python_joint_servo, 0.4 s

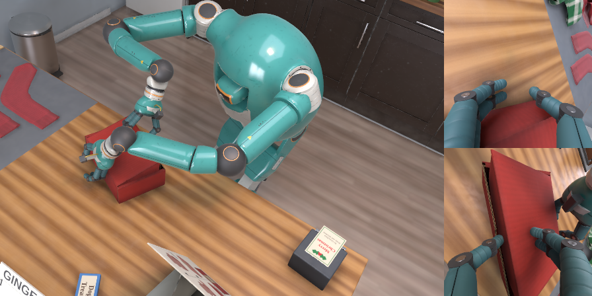R joints 95 51 -61 125 55 -88 101, 498 -35 101, 49 18 -86, 87 -21 45, 47, tips 0 -32 145, 12 28 146, -12 36 147. L joints 96 32 -60 67 -102 57 -44, 666 -60 48, 29 -50 -81, -16 -86 48, 36, tips 0 27 146, 12 -26 146, -12 -26 147. Torso joints 392. Base. Camera 1001 817 1128, -50 -48 -72, -77 63 12
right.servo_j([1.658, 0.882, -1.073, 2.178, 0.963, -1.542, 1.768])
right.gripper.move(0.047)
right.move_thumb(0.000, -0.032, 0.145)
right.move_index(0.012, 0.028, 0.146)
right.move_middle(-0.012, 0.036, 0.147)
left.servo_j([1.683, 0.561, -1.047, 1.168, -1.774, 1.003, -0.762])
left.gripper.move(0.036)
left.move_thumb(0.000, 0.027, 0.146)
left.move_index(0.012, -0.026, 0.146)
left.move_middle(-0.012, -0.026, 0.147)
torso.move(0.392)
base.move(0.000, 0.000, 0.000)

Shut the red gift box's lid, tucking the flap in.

right.servo_j([1.654, 0.892, -1.012, 2.072, 1.212, -1.508, 1.627])
right.gripper.move(0.028)
right.move_thumb(0.000, -0.029, 0.144)
right.move_index(0.012, 0.027, 0.146)
right.move_middle(-0.012, 0.027, 0.146)
left.servo_j([1.678, 0.567, -1.048, 1.183, -1.783, 0.995, -0.746])
left.move_middle(-0.012, -0.025, 0.147)
